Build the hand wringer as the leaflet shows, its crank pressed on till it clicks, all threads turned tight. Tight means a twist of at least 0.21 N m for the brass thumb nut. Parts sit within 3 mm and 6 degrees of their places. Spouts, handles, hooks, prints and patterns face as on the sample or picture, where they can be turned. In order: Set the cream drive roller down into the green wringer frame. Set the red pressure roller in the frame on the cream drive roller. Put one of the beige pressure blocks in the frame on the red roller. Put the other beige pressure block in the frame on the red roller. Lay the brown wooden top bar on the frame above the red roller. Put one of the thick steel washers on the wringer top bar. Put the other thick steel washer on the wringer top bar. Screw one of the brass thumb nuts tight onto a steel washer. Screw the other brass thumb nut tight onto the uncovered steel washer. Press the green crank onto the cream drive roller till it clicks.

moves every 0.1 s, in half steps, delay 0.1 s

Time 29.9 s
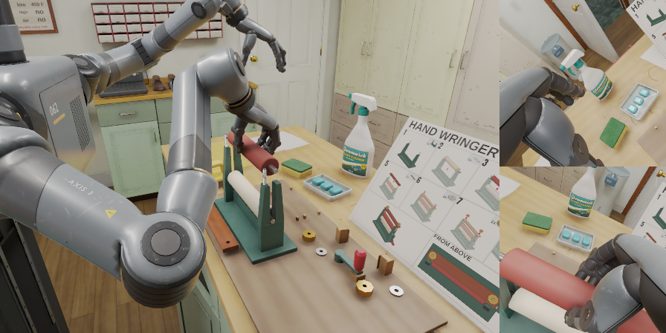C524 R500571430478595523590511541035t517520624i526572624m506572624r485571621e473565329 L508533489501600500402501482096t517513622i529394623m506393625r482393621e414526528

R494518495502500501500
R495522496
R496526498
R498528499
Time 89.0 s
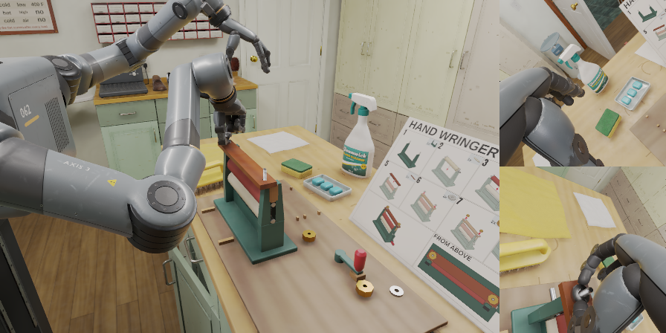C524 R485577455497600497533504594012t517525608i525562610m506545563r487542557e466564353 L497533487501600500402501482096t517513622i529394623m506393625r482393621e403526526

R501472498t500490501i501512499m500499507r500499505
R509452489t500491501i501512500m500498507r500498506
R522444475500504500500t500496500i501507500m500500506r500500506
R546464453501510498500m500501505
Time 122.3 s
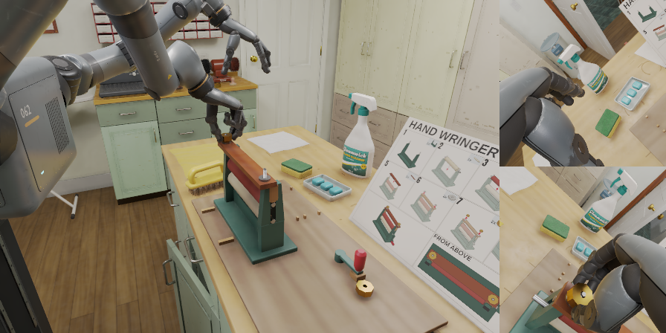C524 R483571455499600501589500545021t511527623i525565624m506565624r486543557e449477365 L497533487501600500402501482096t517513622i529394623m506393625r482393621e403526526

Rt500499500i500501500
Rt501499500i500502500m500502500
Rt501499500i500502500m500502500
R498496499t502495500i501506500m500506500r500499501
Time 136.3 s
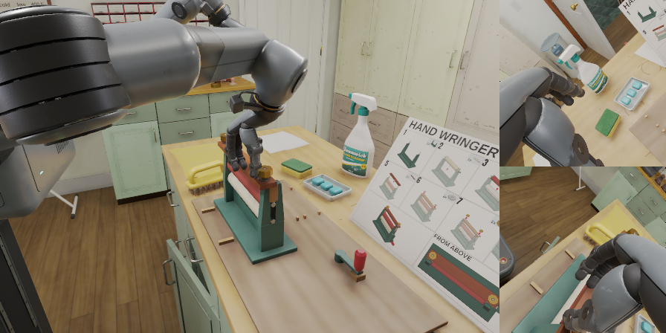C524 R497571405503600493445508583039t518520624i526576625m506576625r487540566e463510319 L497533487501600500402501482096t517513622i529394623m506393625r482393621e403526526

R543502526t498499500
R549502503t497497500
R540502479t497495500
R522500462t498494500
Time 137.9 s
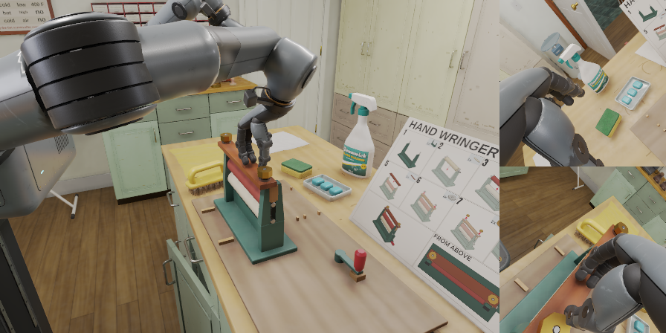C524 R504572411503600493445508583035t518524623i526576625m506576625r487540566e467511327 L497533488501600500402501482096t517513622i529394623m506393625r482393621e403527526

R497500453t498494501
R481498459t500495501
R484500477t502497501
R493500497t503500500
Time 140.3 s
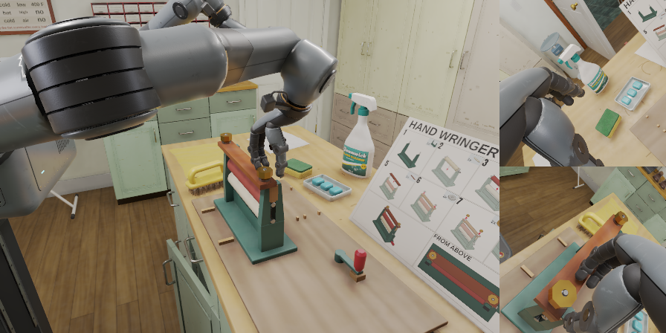C524 R508572403503600494445507583042t516517624i526576625m506576625r487540566e465512322 L497533487501600500402501482096t517513622i529394623m506393625r482393621e403526526

R487494481512500508500
R496498494505500504500
hold
hold
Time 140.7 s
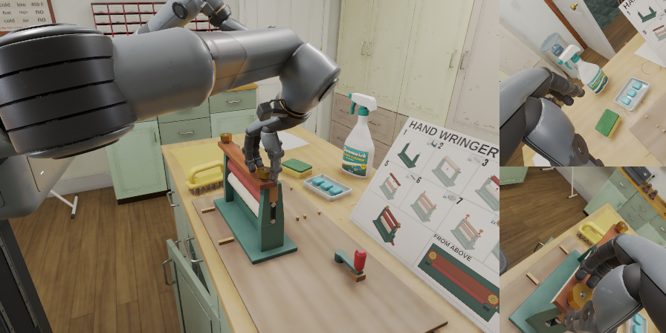C524 R506571399499600500445499584042t516517624i526576625m506576625r487540566e463513318 L497533487501600500402501482096t517513622i529394623m506393625r482393621e403526526

hold
hold
R499498497500514500500t500505500i500496500m500496500
R499498497500528500500i500495500m500495500
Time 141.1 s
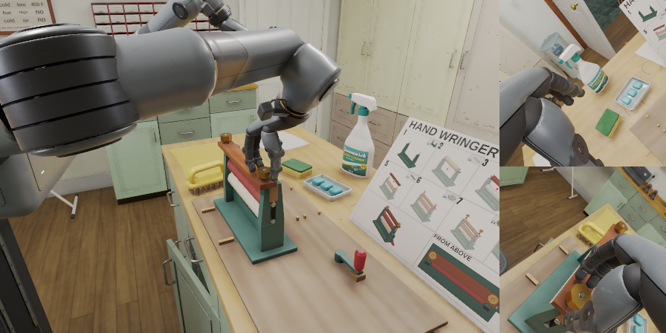C524 R506571400499600500445499584042t516517624i526576625m506576625r487540566e463513318 L497533487501600500402501482096t517513622i529394623m506393625r482393621e403526526

R499500497500532500500t500505500i500495500m500495500
R498502499500530500500t500505500i500495500m500495500
R498502499500518500500t500505500i500495500m500495500
Rt500505500i500495500m500495500
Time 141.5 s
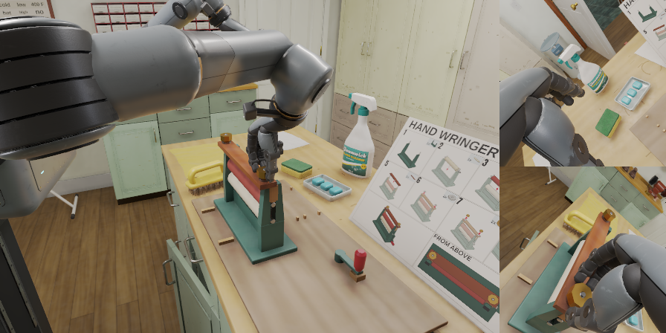C524 R506571400499600500464500593030t516523624i526570625m506570625r487540566e460512314 L497533487501600500402501482096t517513622i529394623m506393625r482393621e403526526

Rt501500500i500495500m500500499
R503500499500506500500t501507498i500497499m500496498
R501500498500528500500t502520494i499492497m500490496r500501498e485486484
R501500498500550500500t502526492i499489496m500488496r500500497
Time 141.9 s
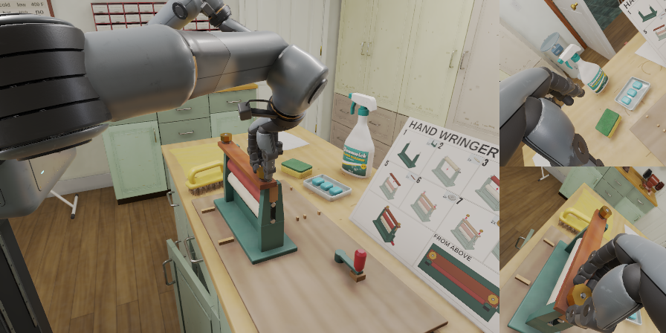C524 R506571400499600500468500595025t517525624i525566625m506568624r487540566e460511313 L497533487501600500402501482096t517513622i529394623m506393625r482393621e403526526

R500500500501560498500t502524492i499488496r500500497
R500498500501562498500t502526491i499486496m500487495r500500497e467468476
R500500500500562500500t503529489i499485495m500485494r500500497
R502500501500562500500t504532487i499483494m500483493r500500497
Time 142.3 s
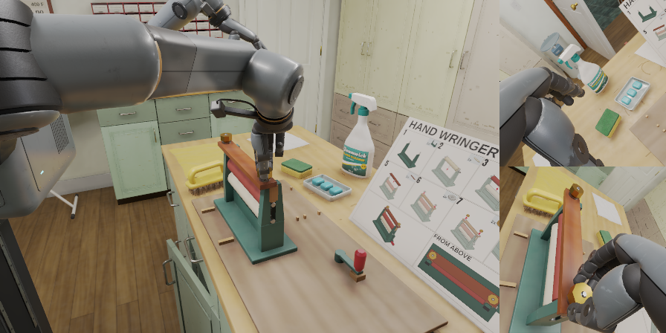C524 R506571400499600500509500600022t516528623i525566624m506567624r487540563e453506307 L497533487501600500402501482096t517513622i529394623m506393625r482393621e403527526

R503500499500562500500r500500497
R500498500500562500500
R500498500500562500500r500501498
R502498501500562500500
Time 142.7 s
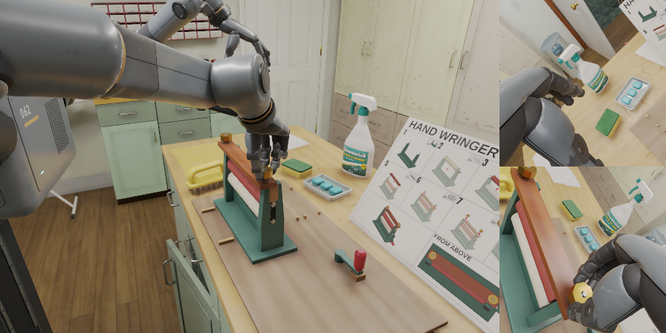C524 R506571400499600499553501585022t516528623i525566624m506567624r487540559e449501305 L497533487501600500402501482096t517513622i529394623m506393625r482393621e403527526

R503498499501564498500
R503498499501564498500r500501498e510492516
R503498499500564500500
R503498499500564500500
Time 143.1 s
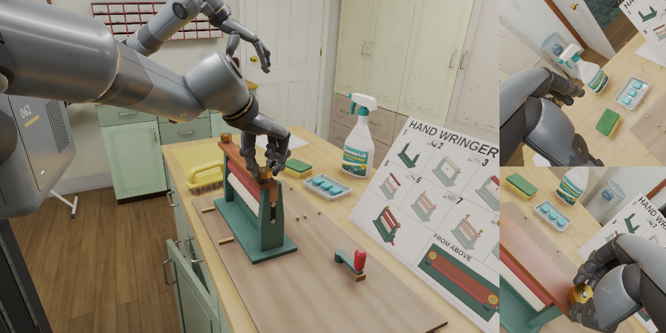C524 R506571400499600500588501547022t515528623i525566624m506567624r487542557e450499308 L497533487501600500402501482096t517513622i529394623m506393625r482393621e403526526

R501498498500564500500e520486538
R502498496500562500500
R502498496500560500500t510532487i499484495r500501500
R502498496500554500500
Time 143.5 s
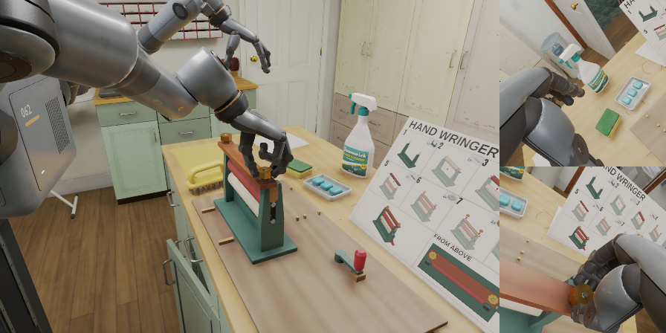C524 R506571401499600500600501509021t511528623i525565624m506567624r486542556e454497314 L497533488501600500402501482096t517513622i529394623m506393625r482393621e403526526

R501498498500536500500e511488534
R500498500500520500500
Rt513532487m500485494
hold
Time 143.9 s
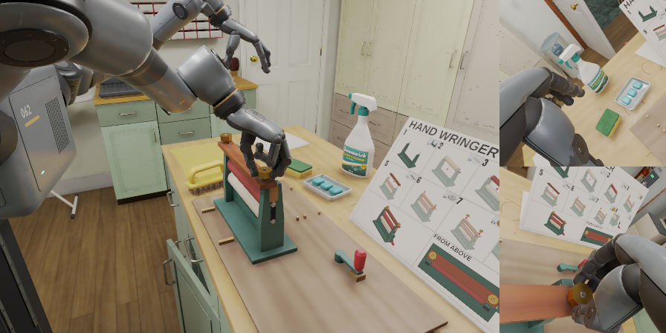C524 R506571400499600500598501481021t511528623i525565624m506566624r486543556e456495321 L497533487501600500402501482096t517513622i529394623m506393625r482393621e403527526

hold
R501498498500518500500t514533487
R501498498500534500500
R500498500500542500500
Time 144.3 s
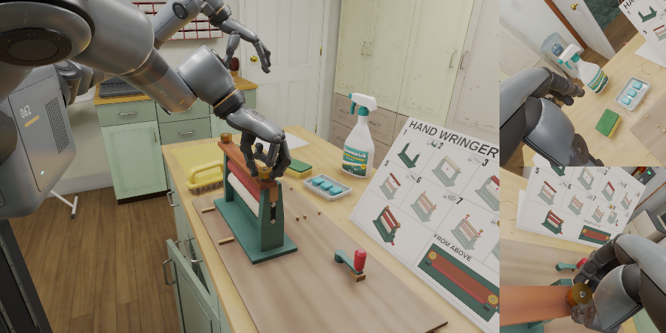C524 R506571400499600500597501476021t512528623i525565624m506565624r486543556e457495322 L497533487501600500402501482096t517513622i529394623m506393625r482393621e403527526

R500498500500542500500
R500498500500538500500t514533486i498483494m500486494e511490540
R500498500500534500500
R500498500500524500500
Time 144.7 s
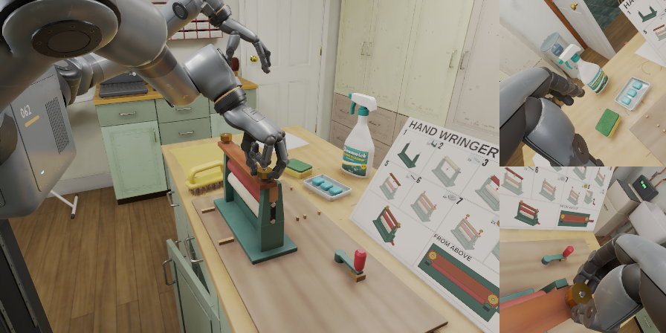C524 R506571400499600501587501450021t511528623i525565624m506565624r486543556e459494329 L497533487501600500402501482096t517513622i529394623m506393625r482393621e403526526

R502498501499514502500t516533486
hold
R501498503500504500500t517534486
hold
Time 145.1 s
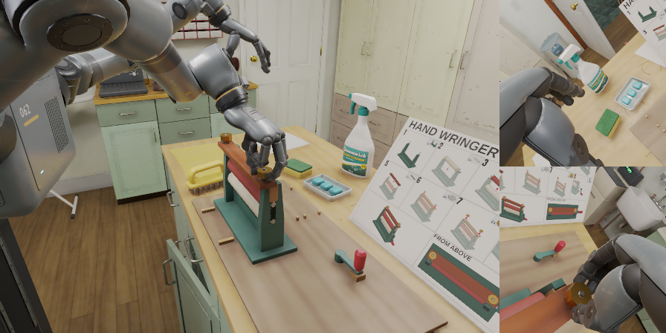C524 R506571400499600500581501441021t511528623i525566624m506564624r486543556e460493332 L497533487501600500402501482096t517513622i529394623m506393625r482393621e403526526

hold
R503500503t510518495i499491497m500494497
Rt499500500i500499500m500501500
Rt500499500i500501500m500502500
Rt500499500i500501500m500502500
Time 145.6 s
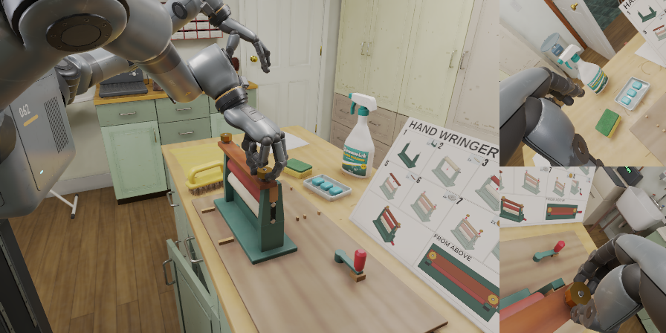C524 R506571399499600500581501441022t511527623i525567624m506565624r486543556e460493332 L497533487501600500402501482096t517513622i529394623m506393625r482393621e403526526

Rt502499500i500502500m500502500
R499496502t502498500i500503500m500502500
R499486502t504492500i501508500m500509500r500498504
R503476499t505488500i501510500m500514500r500497506
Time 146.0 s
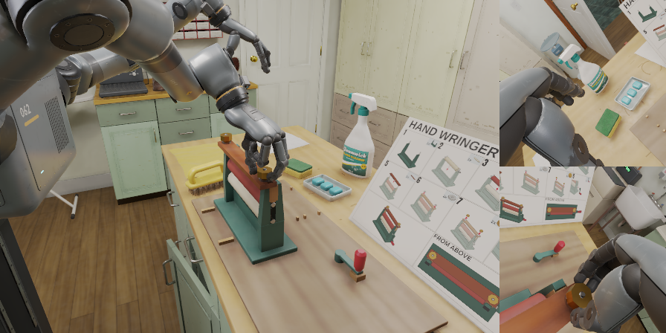C524 R506571400499600500580501440028t511524623i526569625m506568624r486543556e460493332 L497533487501600500402501482096t517513622i529394623m506393625r482393621e403526526

R522468490500492500500t504493500i501506500m500509500r500498507
R544468480500484500500m500502500r500499506
R569488468500478500500t501501500r500500504
R589514459500472500500e501522470
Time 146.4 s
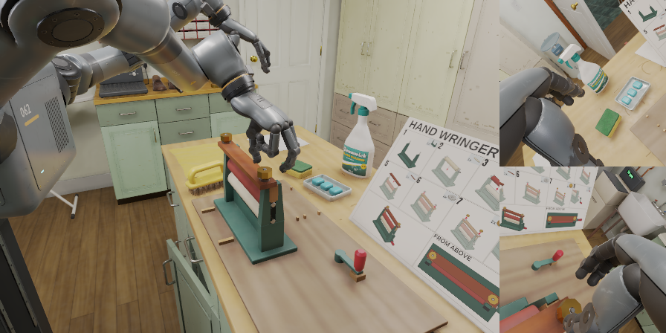C524 R513564398499600500585501447047t516515623i526578625m506578624r487540565e459493327 L497533487501600500402501482096t517513622i529394623m506393625r482393621e403526526

R596534458500470500500r500500501e505530474
R592548461500470500500r500500501e509534480
R582562465500474500500
R574574468501476498500
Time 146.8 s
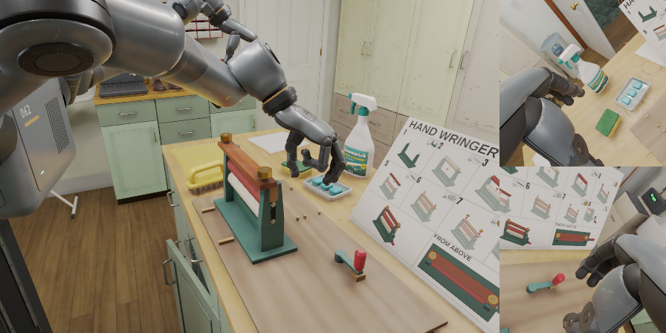C524 R531571389498600500593502463046t516515623i526578625m506578624r487540566e460498324 L497533487501600500402501482096t517513622i529394623m506393625r482393621e403526526

R565586472501478498500
R557592475501482498500
R549586478501484498500e520544509
R541576483501486498500e517538512
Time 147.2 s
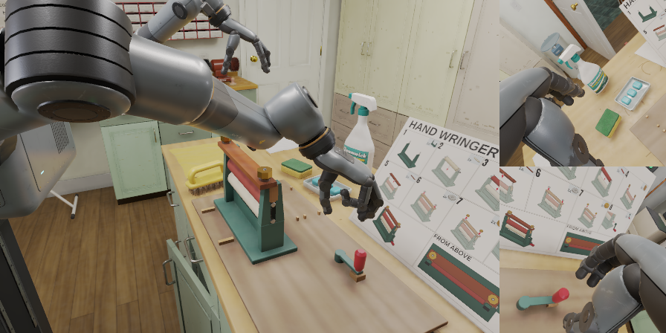C524 R545588383498600500598502478046t516515623i526578625m506578624r487540567e464509323 L497533487501600500402501482096t517513622i529394623m506393625r482393621e403526526

R527554488501490498500
R514534493500494500500
R508516497
R503508499
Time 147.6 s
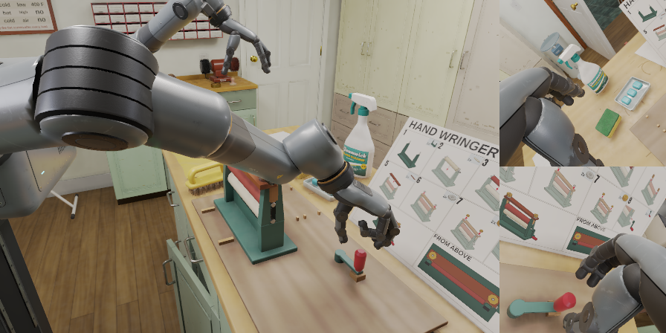C524 R552600380498600500599501486046t516515623i526578625m506578624r487540567e467515325 L497533487501600500402501482096t517513622i529394623m506393625r482393621e403527526

hold
hold
R499512502t501503500i500497500m500498500
R499524502t501505500i500495500m500496500
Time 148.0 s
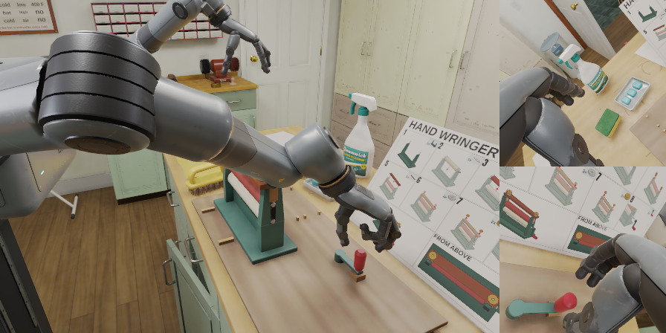C524 R552601380499600500599501486046t516515623i526578625m506578624r487540567e467516325 L497533487501600500402501482096t517513622i529394623m506393625r482393621e403527526

R499530502
R500530500t500504500i500495500m500496501
R500526500501498498500t500503500i500496500m500496501
R500520500t500503500i500496500m500496500
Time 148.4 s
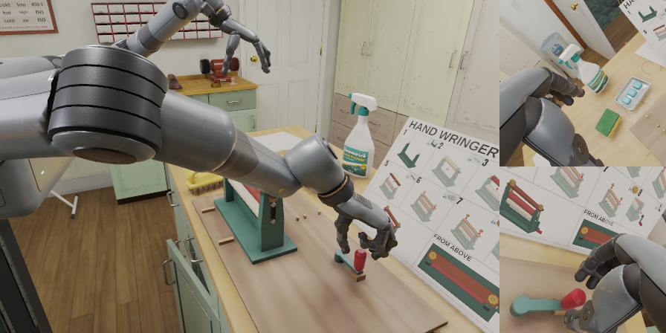C524 R552607380499600500599501486036t517520623i526572625m506573624r487540567e468519326 L497533487501600500402501482096t517513622i529394623m506393625r482393621e403527526

R500510500t500503500i500495500m500495500
Rt500504500m500495500
Ri500495500m500495500
Rt500504500i500495500m500495500
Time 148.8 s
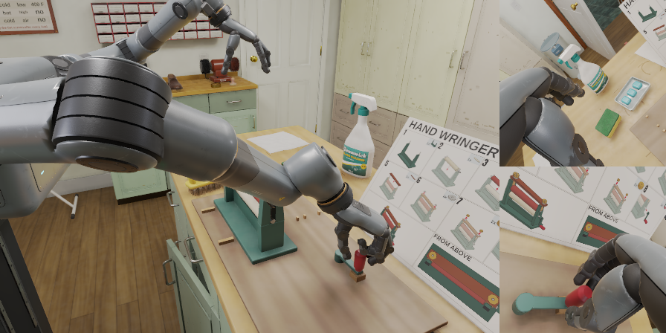C524 R552610380499600500599501487025t517524623i525566625m506567625r487540567e469521326 L497533487501600500402501482096t517513622i529394623m506393625r482393621e403527526

Rt500504500i500495500m500495500
Rt500504500i500495500m500495500
Rt500504500i500495500m500495500
Rt499500500i500499500m500499500
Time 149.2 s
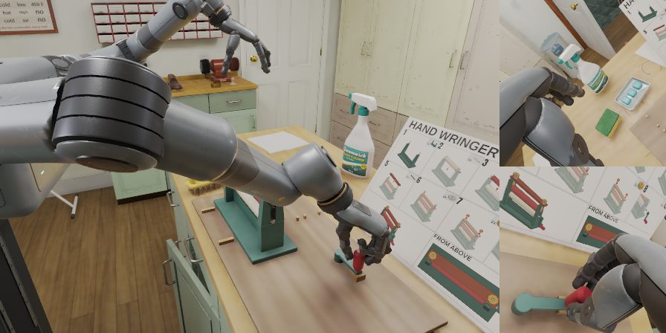C524 R552610380499600500599501487017t517528624i525561625m506561625r487540567e469521326 L497533487501600500402501482096t517513622i529394623m506393625r482393621e403527526

Rt500507498i500497499m500497498r500500499
Rt501515496i500494498m500494497r500500497
Rt502520494i499491497m500491496
Rm500491496r500500497
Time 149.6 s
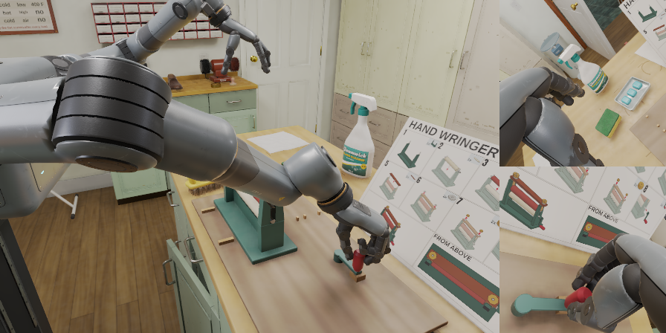C524 R552610380499600500599501487015t517529623i525560625m506561625r487540565e469521326 L497533487501600500402501482096t517513622i529394623m506393625r482393621e403527526

R500498500t502519494i499490496m500489495r500500497
R500488500r500500497
R498476504r500500497
R492462523501490503500e497474503
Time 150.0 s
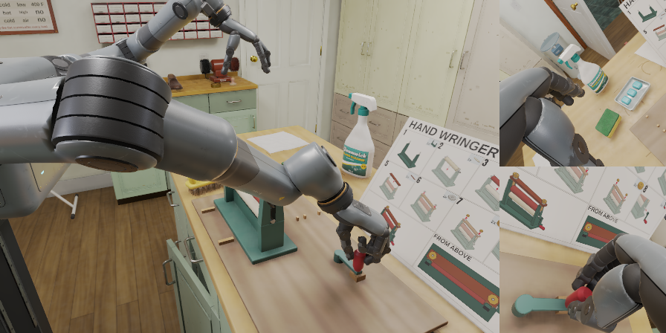C524 R552609380499600500599501487013t517530623i525559624m506560624r487540561e468521326 L497533487501600500402501482096t517513622i529394623m506393625r482393621e403527526

R485456548505478504500t502513496i500494498m500493497r500501497e497470507
R478460573506468507500t502515496i499493498m500492497e500476515
R472470591507460508500t502517495i499492498m500491497r500501498e504486521
R471478599507456508500t502519494i499490497m500490496r500501499
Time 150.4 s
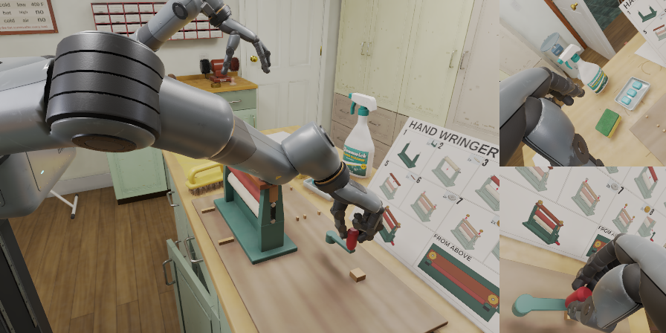C524 R549601389496600502600504501014t517529623i525559624m506560624r487541558e468515328 L497533487501600500402501482096t517513622i529394623m506393625r482393621e403526526

R471486599507456508500r500501499
R473492600507454508500t502519494r500501499
R473500600508454510500
R471510599508456510500e515526555
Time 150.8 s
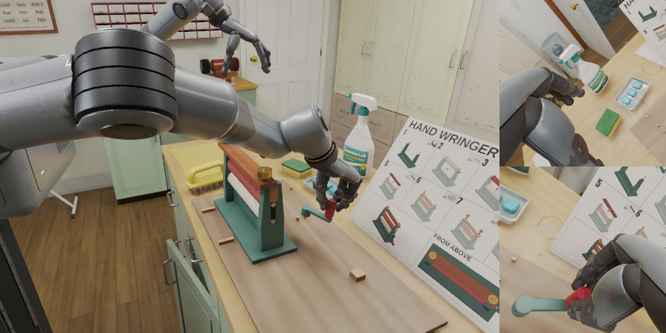C524 R543598411489599506593509535013t517530623i525559625m506560625r486542557e470516335 L497533487501600500402501482096t517513622i529394623m506393625r482393621e403526526

R471520599507456508500e513538559
R474530596508458506500e512552565
R476540588508460506500
R478540573506466505500
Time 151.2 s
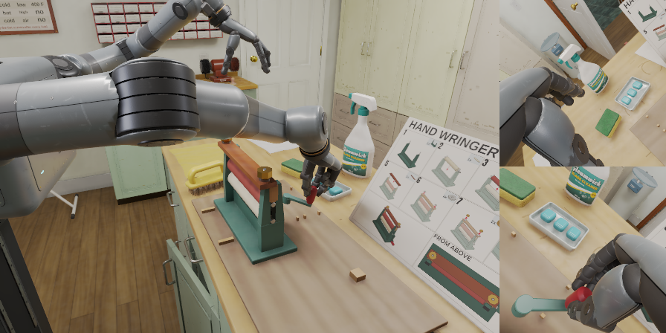C524 R537602433480598507576511564013t517530623i525559625m506560625r486543556e473524348 L497533487501600500402501482096t517513622i529394623m506393625r482393621e403526526

R483536556505474504500
R490528531502484501500
R495524511
R499518502
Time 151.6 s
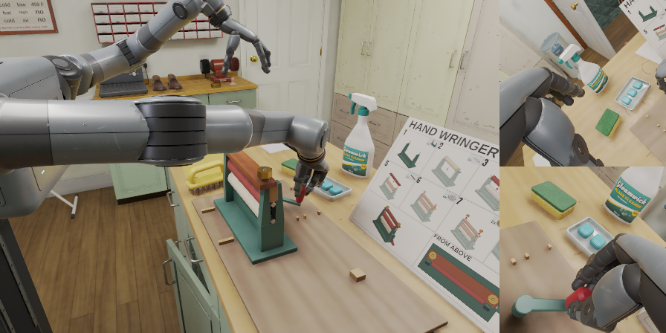C524 R533610445475597506562511578013t517530623i525559625m506560625r486543556e473536360 L497533487501600500402501482096t517513622i529394623m506393625r482393621e403526526

R501512498
R501506498
hold
hold
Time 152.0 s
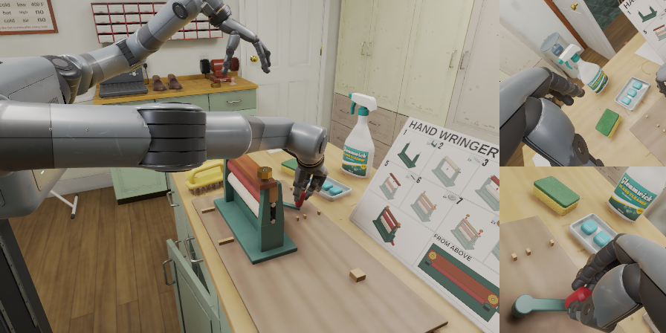C524 R533613446476597506561511578013t517530623i525559625m506560625r486543556e473538360 L497533487501600500402501482096t517513622i529394623m506393625r482393621e403526526

R500502500t501515496i499493497m500493497 L500506496501506498500t500498501i500502501m500503500r500503500
Rt500505499i500498499m500497499 L502518490502514496500t500492502i499508501m500508500r501508500
Rt500499500i500501500m500501500 L507534484502526495500t500489501i499511501m500512500r501512500
Rt500499500i500501500 L513548477503538493500t500489501i499512500m500512500r501512500
